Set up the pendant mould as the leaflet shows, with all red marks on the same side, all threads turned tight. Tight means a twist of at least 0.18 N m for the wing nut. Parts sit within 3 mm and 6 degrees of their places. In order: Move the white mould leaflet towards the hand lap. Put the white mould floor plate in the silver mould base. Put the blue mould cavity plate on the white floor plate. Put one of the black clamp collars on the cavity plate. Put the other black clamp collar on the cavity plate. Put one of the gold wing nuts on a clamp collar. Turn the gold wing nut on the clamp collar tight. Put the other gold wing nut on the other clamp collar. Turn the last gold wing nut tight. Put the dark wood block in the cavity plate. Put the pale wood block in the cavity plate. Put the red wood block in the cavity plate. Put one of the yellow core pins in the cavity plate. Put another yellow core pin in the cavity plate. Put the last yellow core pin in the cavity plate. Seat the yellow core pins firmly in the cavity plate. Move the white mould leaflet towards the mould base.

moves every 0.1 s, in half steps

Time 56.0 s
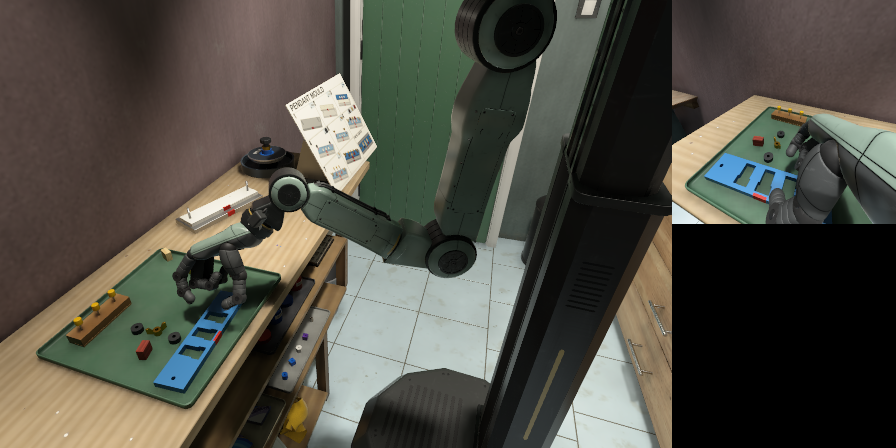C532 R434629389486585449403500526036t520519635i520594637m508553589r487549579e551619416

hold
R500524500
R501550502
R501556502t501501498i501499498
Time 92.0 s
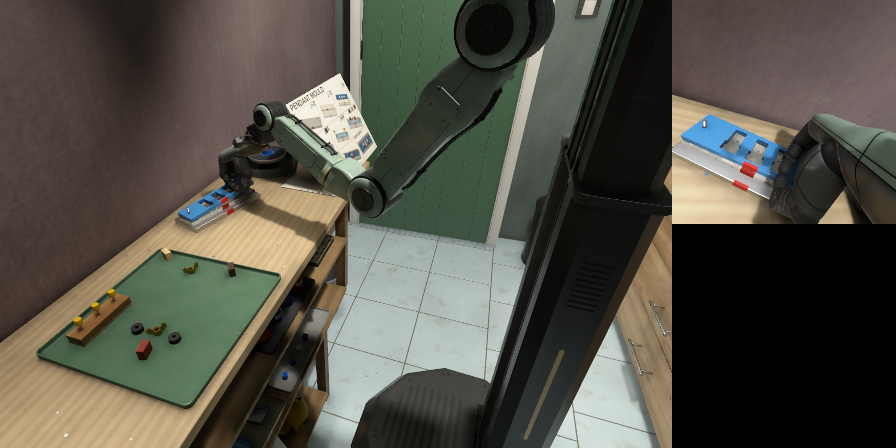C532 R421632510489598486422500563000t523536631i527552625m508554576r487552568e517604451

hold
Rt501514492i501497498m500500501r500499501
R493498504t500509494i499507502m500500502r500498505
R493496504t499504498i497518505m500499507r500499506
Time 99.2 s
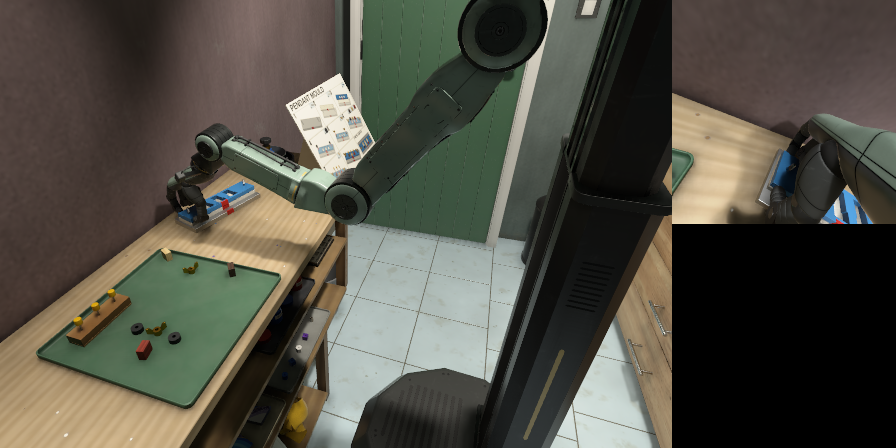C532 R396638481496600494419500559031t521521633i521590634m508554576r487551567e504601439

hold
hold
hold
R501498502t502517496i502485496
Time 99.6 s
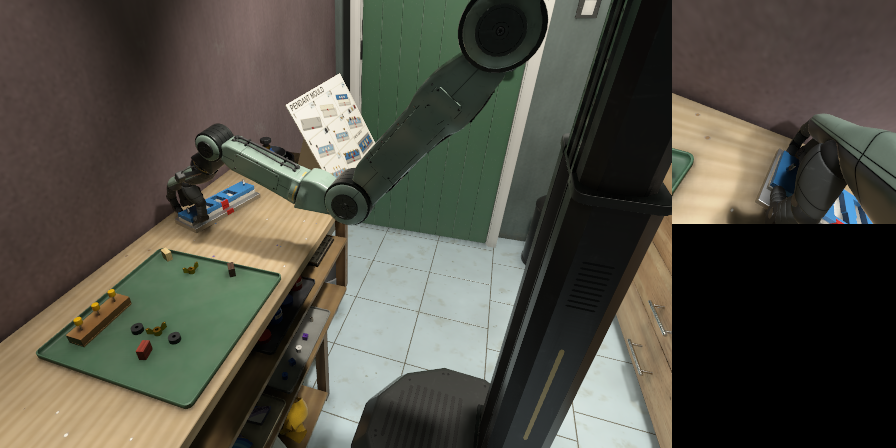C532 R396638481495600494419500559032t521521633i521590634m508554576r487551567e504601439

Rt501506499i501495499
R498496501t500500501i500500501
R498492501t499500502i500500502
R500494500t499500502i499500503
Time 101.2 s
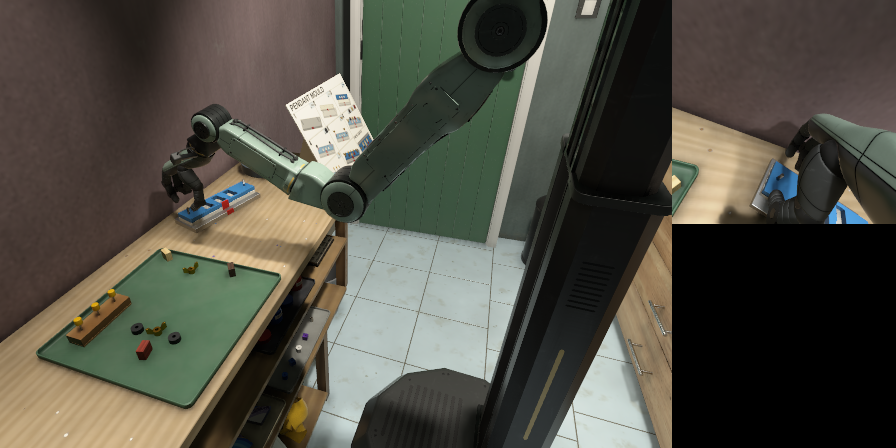C532 R397625477495600495418499557034t520519636i521592636m508553589r487548579e502599439

R521478415507484508500t502509491i502491492
R524484408513484521500t502510495i502491496
R526488407517486532500t500501500i500498498m500500499
R527492415518488541500t500496501i500499500m500499500
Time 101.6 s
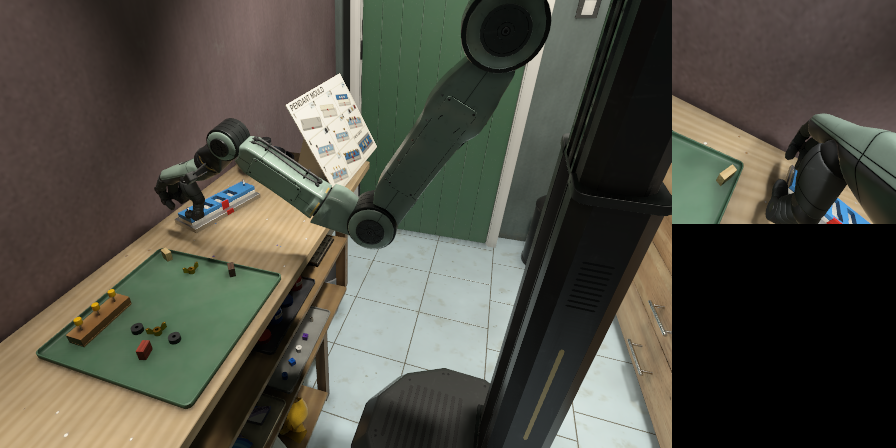C532 R401622458477597504414478546023t522527629i523584630m508553589r487548580e515609428

R525498422516488543500t500496500i500498501m500500501
R525500416514486537500t500501499i500497501m500500501
R528500398508482525500
R527500384504478511500t500505500
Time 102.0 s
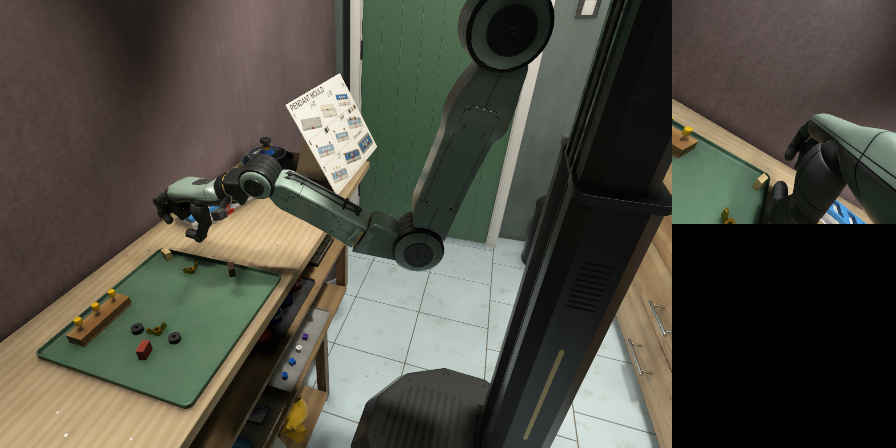C532 R406621438455589508417455533022t522526629i523582631m508552590r487548580e536617419

R526502380503476501500i500499500
R523502383499476490500t501507498i501492497m500500497r500500498
R517504393497476472500t500500499i500499500m500500499r500500501
R512504401496476457500t500499500r500500501
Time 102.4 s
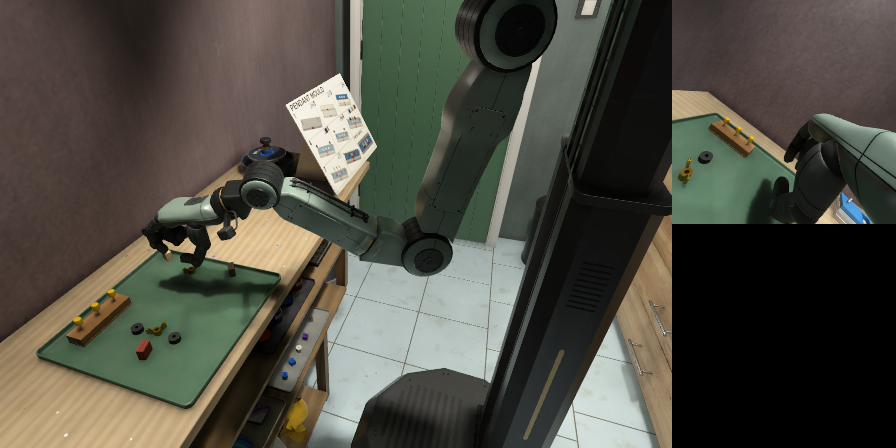C532 R412621413466594502408466518016t522531628i523579630m508552588r487548579e538617416

R510510402498478448500t500500501m500500502r500500501
R511514399499478446500i500502500m500500501
R514526401501478458500t500501500
R518546408503480478500
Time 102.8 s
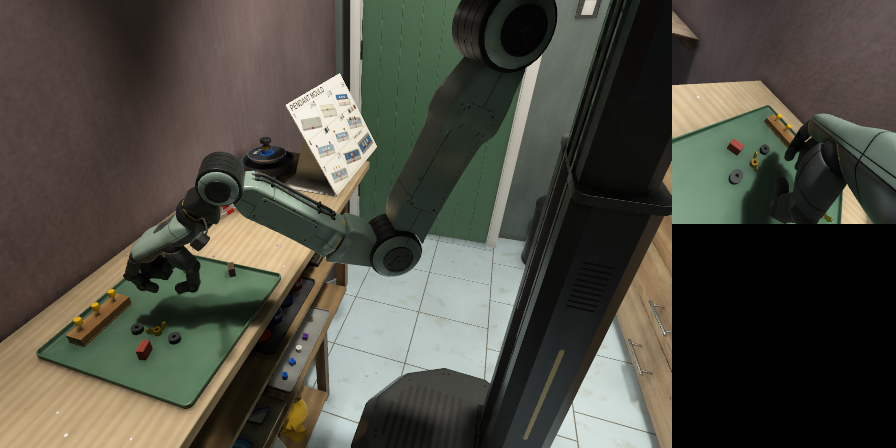C532 R416627391498600500400498503017t522531629i523582631m508552590r487548580e521612410

R517550425501486491500
R512538448499490498500
R505522471
hold
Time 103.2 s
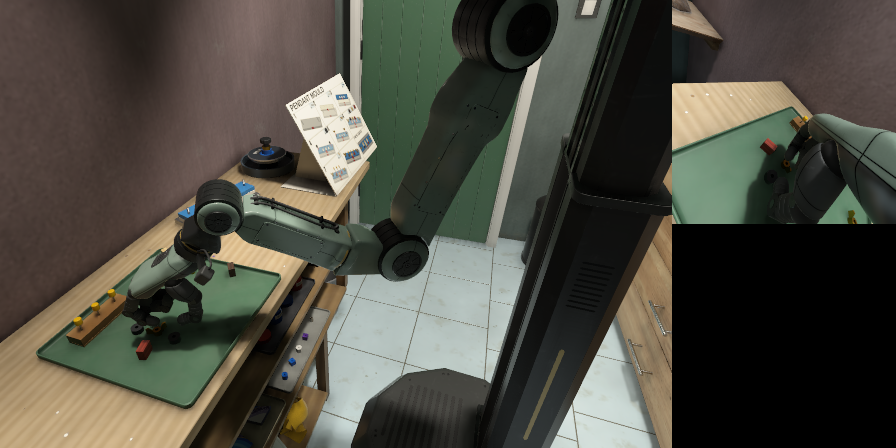C532 R418634381500600500400500497017t522531629i523582630m508552590r487548580e524613407

R500500500498498501500
hold
R500500500500500500500
hold
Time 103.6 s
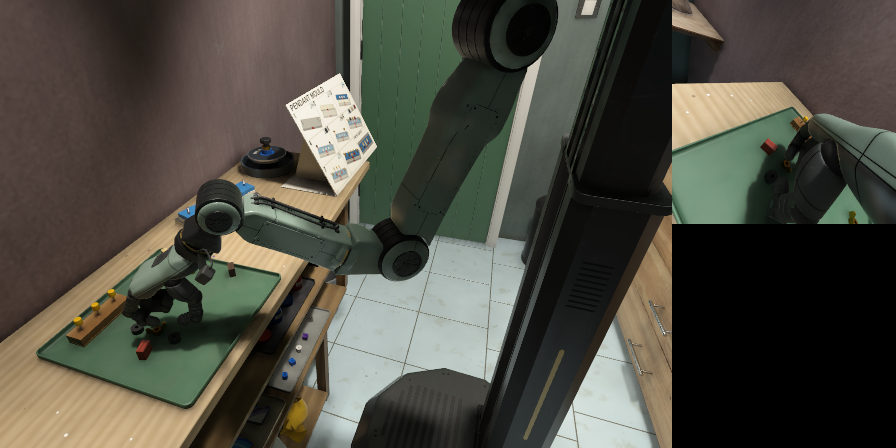C532 R418634381500600500400500496017t522531629i523582630m508552590r487548580e524613407

hold
R500522500
R500542500t500502500i500498500
R502546499i500498499m500500499
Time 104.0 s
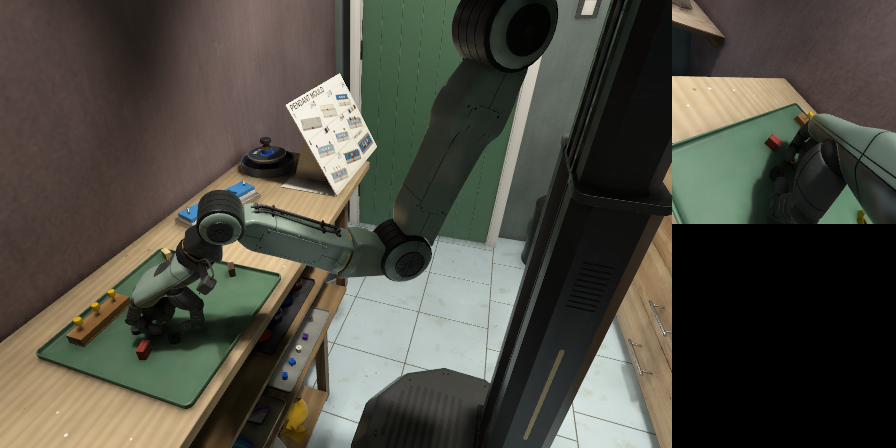C532 R418640381500600500400500496016t522532629i523581630m508552590r487548580e525614408

R500538500t500504499i500496499m500500496r500500497
R500522500t500499500i500499500m500500501r499500500
R501508502t500501500i500498500m500501500r500500499
Rt500499501i500501501m500500502r500500502
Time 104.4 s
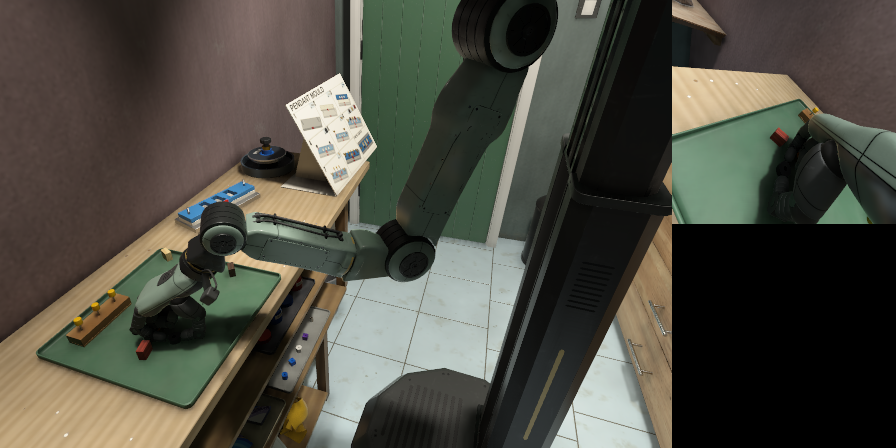C532 R418644381500600500400500496013t522533629i523578630m508553588r486548579e527614408

Ri500499501m500500501
Rt500503500i500496501r500500501
Rt500505500
Ri500495501
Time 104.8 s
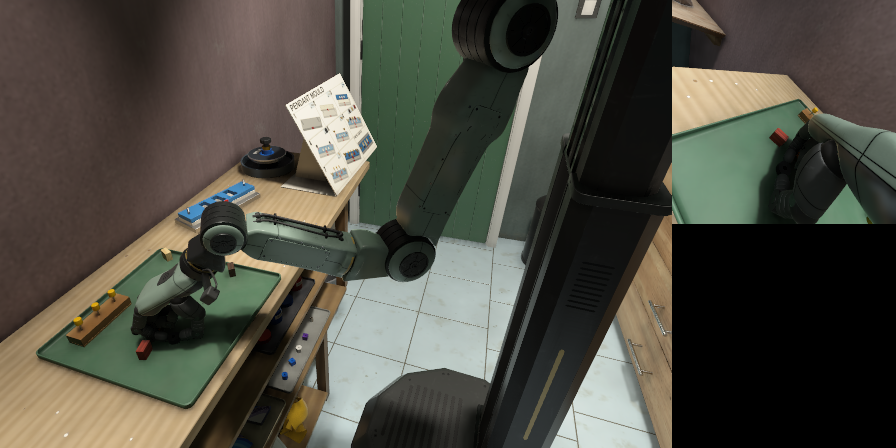C532 R418644381500600500400500496008t522536629i524575630m508552589r486548580e527614408

Rt500503500i501495501
Rt500498500i500499500
Rt500500498i500498498m500500498r500500498
Rt500502498m500500496r500500496
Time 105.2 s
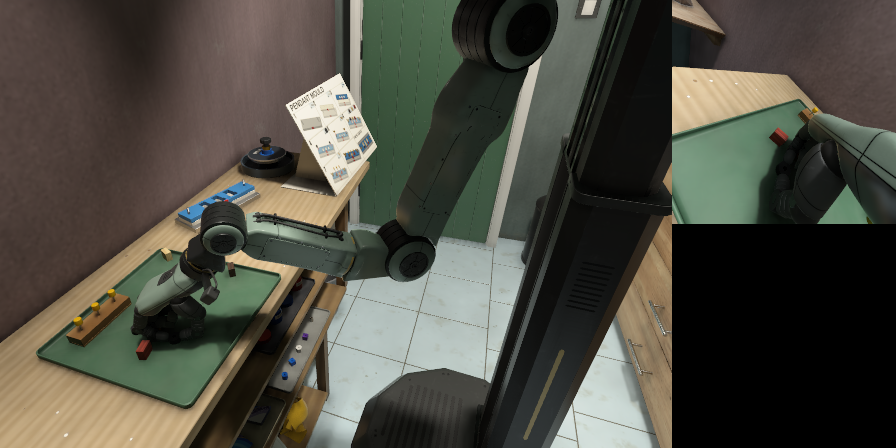C532 R418644381500600500400500496008t522536628i524573630m508552588r486548579e527614408

Rt501504498i501497499
Rm500500496r500500496
Rm500500496r500500497
Rm500500496r500500497
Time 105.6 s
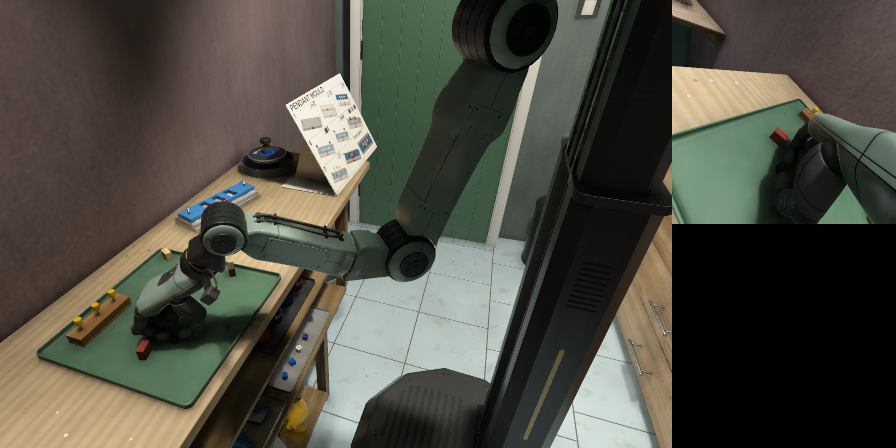C532 R418644381500600500400500496006t523537628i525573630m508552583r486548574e527614408

Rm500500496r500501497
R500500500m500500496r500501497
R500496500
R500490500m500501498r500501498
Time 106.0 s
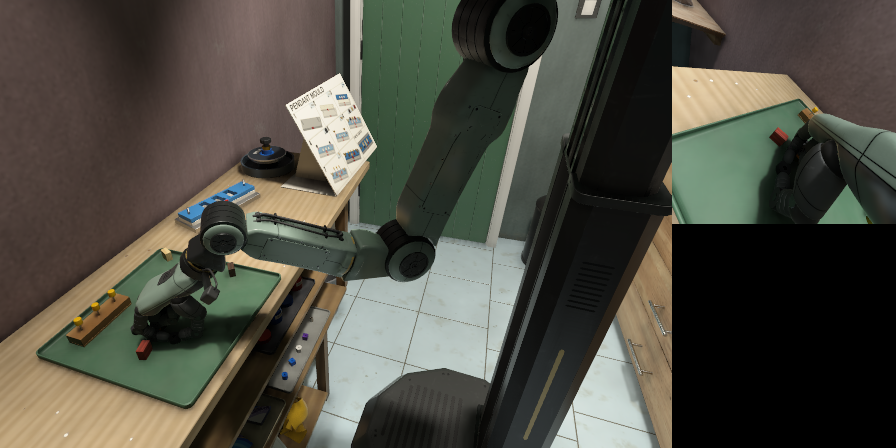C532 R418643381500600500400500496006t523537628i524573630m508552579r486549571e527614408

R499480498
R499470503
R494452521500504500500
R490436546500508500500
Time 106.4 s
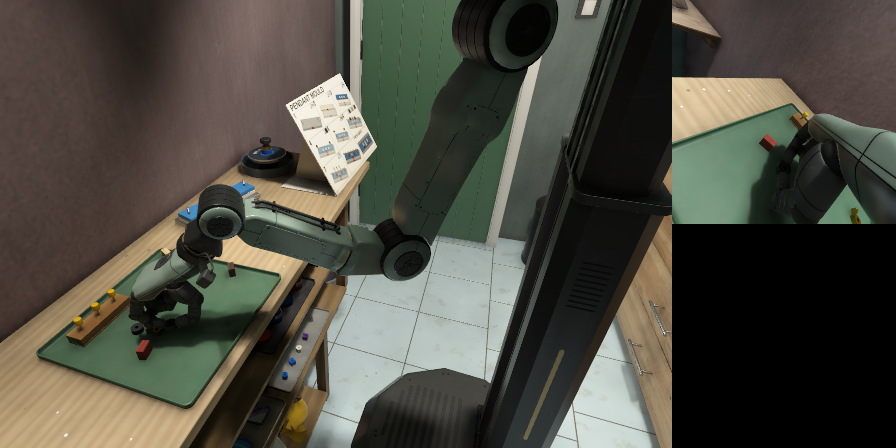C532 R418635384499600500400499498007t523537628i524573630m508553578r486550570e525613408

R485436576499512509500
R484446598498516520500
R488466592498516532500
R493486576500514544500
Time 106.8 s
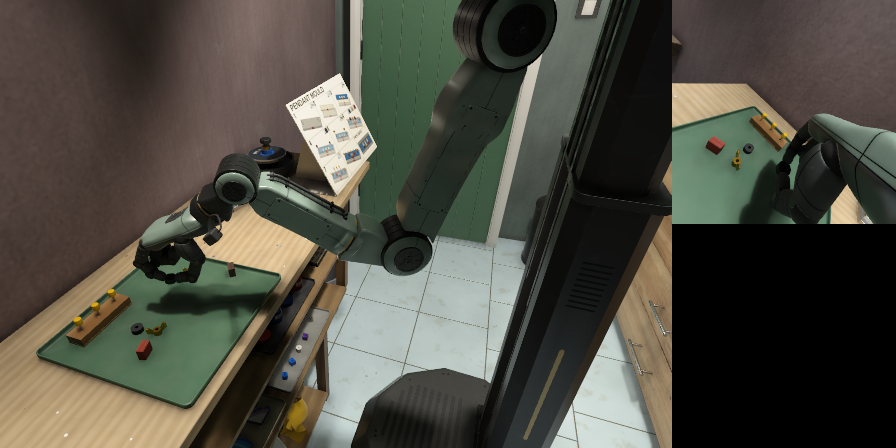C532 R414625404481598499402481509007t523537628i524573630m508553578r486550570e527615413

R496496571501514548500
R490498585501518542500
R484500604502520533500
R477502617502522520500
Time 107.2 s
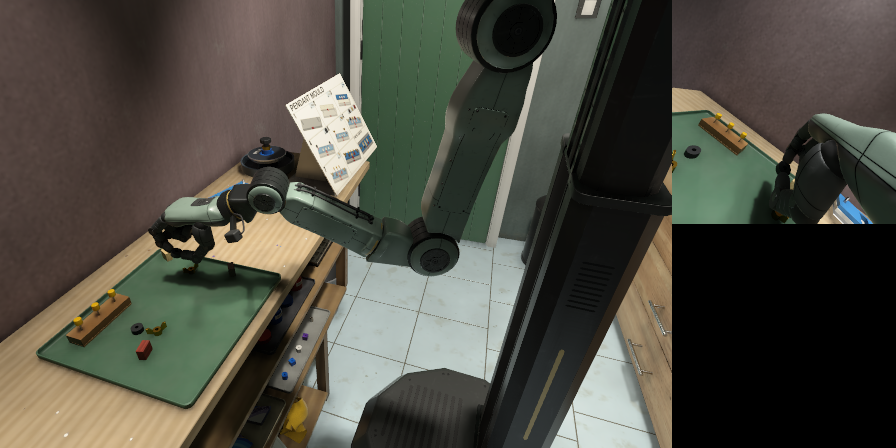C532 R410624424455589504413455521007t523537628i524573630m508553578r486550570e542618417

R473502623499522504500
R470502626498522486500
R467504624497520472500
R470504607494516462500t500503500i500496499r500501500
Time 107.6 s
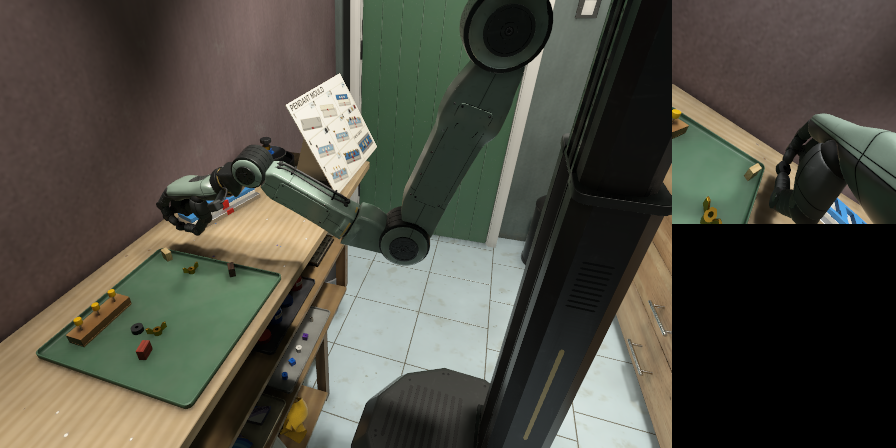C532 R404625451468595507412468535007t523537628i524573630m508553578r486550570e530615422

R472504589490514457500
R476502582488514458500
R476502592491516465500
R476504605494518477500
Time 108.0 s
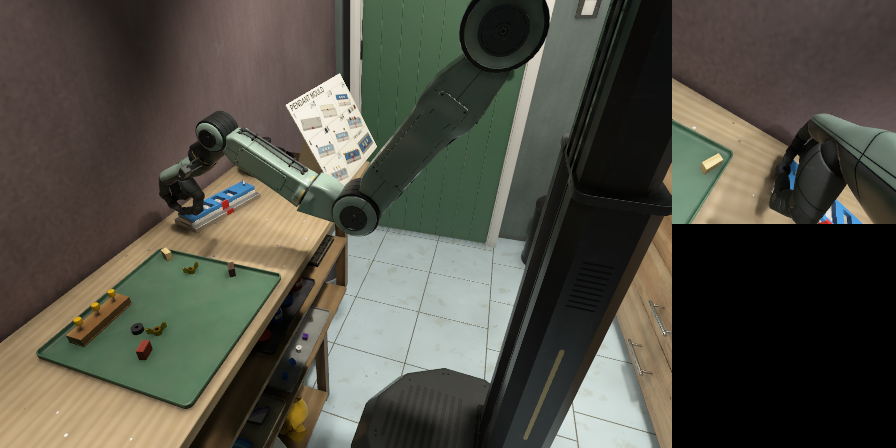C532 R399626471497600501412497547007t522537629i524572630m508553578r486551570e507604433

R481510588496516489500
R488516559499510496500
R494514527
R498504507503502501500
